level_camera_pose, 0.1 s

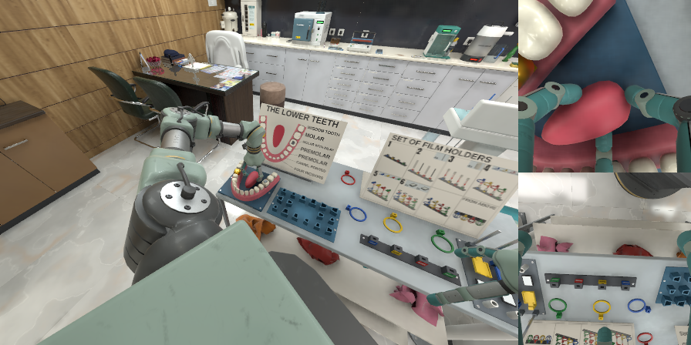R 405 391 58, 0 100 0, -58 0 81, 142, tips 0 -82 147, 71 41 147, -71 41 147. L -24 620 580, -1 100 -3, 47 3 88, 49, tips 0 30 146, 28 -17 146, -29 -18 146. Base. Head 54 46. Camera 646, 0 72 69, 100 0 0
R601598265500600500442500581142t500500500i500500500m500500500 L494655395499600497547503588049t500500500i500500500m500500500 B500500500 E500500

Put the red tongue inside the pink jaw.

L494656395499600497547503588034t500488496i478508491m522509491
